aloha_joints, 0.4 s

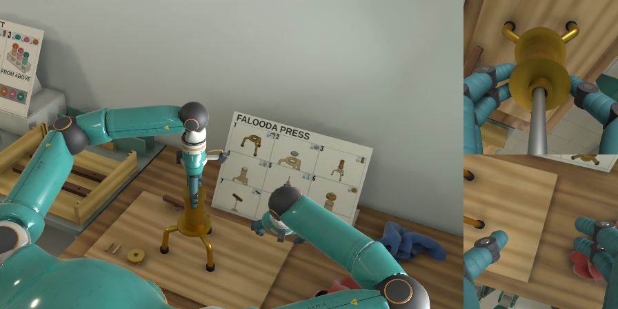R joints 113 90 -81 131 87 -66 142, 458 -208 216, 49 17 -86, 32 -95 0, 70, tips 0 -44 146, 12 43 147, -12 43 147. L joints 111 42 -68 85 -78 100 -84, 489 41 216, 1 -1 -100, -89 -46 0, 50, tips 0 34 145, 12 -34 146, -12 -33 146. Torso joints 460. Base. Camera -485 -483 1160, 74 32 -59, 43 -90 4
[1.940, 0.729, -1.183, 1.479, -1.366, 1.744, -1.462, 0.40, 0.000, 0.034, 0.145, 0.012, -0.034, 0.146, -0.012, -0.033, 0.146, 1.965, 1.569, -1.408, 2.289, 1.524, -1.148, 2.478, 0.55, 0.000, -0.044, 0.146, 0.012, 0.043, 0.147, -0.012, 0.043, 0.147, 0.460, 0.000, 0.000, 0.000]

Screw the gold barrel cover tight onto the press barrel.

[1.915, 0.717, -1.152, 1.467, -1.388, 1.765, -2.259, 0.28, 0.000, 0.007, 0.137, 0.012, -0.012, 0.141, -0.012, -0.012, 0.141, 1.962, 1.567, -1.410, 2.287, 1.523, -1.145, 2.477, 0.56, 0.000, -0.044, 0.146, 0.012, 0.043, 0.147, -0.012, 0.043, 0.147, 0.460, 0.000, 0.000, 0.000]
